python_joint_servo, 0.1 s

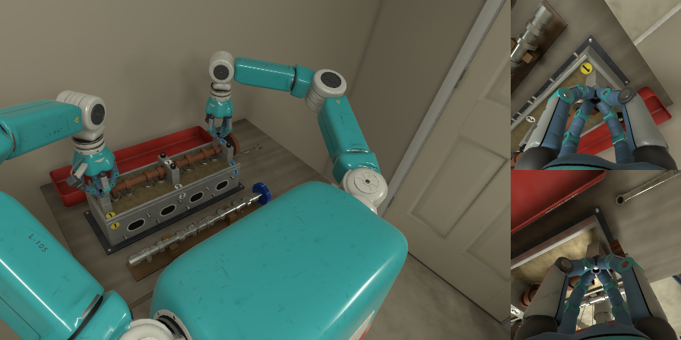R joints 104 57 -80 85 108 -94 -147, 521 -225 168, 0 0 -100, -96 -29 0, 8, tips 0 -11 123, 11 0 122, 0 11 123, -11 0 123. L joints 130 50 -112 94 -51 73 145, 475 153 168, 0 0 -100, -2 100 0, 9, tips 0 11 123, 11 0 123, 0 -11 123, -11 0 123. Torso joints 335. Base. Camera -132 300 732, 52 -57 -64, -66 -74 12
right.servo_j([1.820, 1.001, -1.401, 1.483, 1.883, -1.639, -2.562])
right.gripper.move(0.008)
right.move_thumb(0.000, -0.011, 0.123)
right.move_index(0.011, 0.000, 0.122)
right.move_middle(0.000, 0.011, 0.123)
right.move_ring(-0.011, 0.000, 0.123)
left.servo_j([2.261, 0.880, -1.961, 1.639, -0.893, 1.275, 2.525])
left.gripper.move(0.009)
left.move_thumb(0.000, 0.011, 0.123)
left.move_index(0.011, 0.000, 0.123)
left.move_middle(0.000, -0.011, 0.123)
left.move_ring(-0.011, 0.000, 0.123)
torso.move(0.335)
base.move(0.000, 0.000, 0.000)

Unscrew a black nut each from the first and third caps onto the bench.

right.servo_j([1.820, 1.002, -1.401, 1.481, 1.884, -1.640, -2.548])
right.gripper.move(0.000)
right.move_thumb(0.000, -0.012, 0.123)
right.move_index(0.010, 0.000, 0.122)
right.move_middle(0.000, 0.010, 0.123)
right.move_ring(-0.010, 0.000, 0.123)
left.servo_j([2.265, 0.882, -1.959, 1.642, -0.898, 1.275, 2.521])
left.gripper.move(0.000)
left.move_thumb(0.000, 0.010, 0.123)
left.move_index(0.011, 0.000, 0.122)
left.move_middle(0.000, -0.010, 0.123)
left.move_ring(-0.010, 0.000, 0.123)
